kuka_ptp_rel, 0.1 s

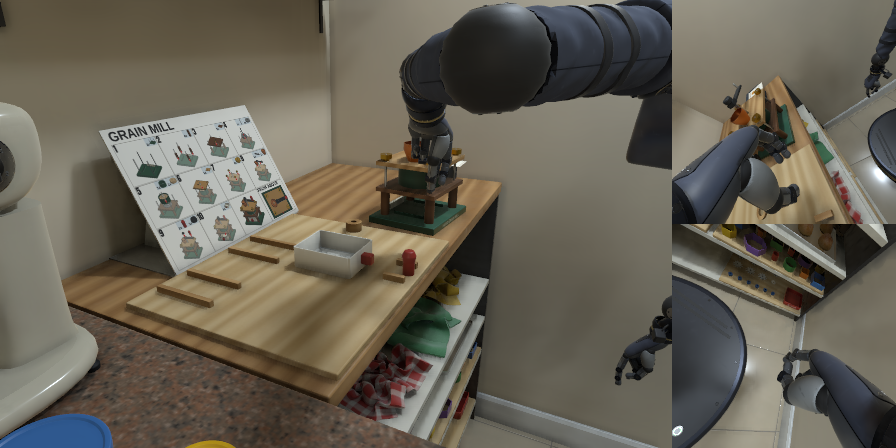R joints -24 12 -9 50 21 -10 -6, 96 -290 487, -37 0 -93, 93 0 -37, 0, tips 32 78 95, 29 110 121, 5 40 64, -10 37 59, -22 37 54. L joints 49 89 -57 132 98 -50 -27, 376 262 1068, 5 2 -100, -44 90 0, 37, tips 15 -21 124, 23 -73 125, 7 -73 125, -10 -40 66, -22 -39 60. Torso joints 799. Camera -155 956 1308, 71 -61 -35, -65 -76 -1

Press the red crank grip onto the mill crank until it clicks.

R: PTP_REL {A1 -0.01, A2 -0.03, A3 0.07, A4 0.05, A5 -0.07, A6 -0.06, A7 -0.01}
L: PTP_REL {A1 -1.69, A2 2.83, A3 -2.04, A4 -1.60, A5 2.44, A6 3.24, A7 -3.37}
L: GRIP(37.3)
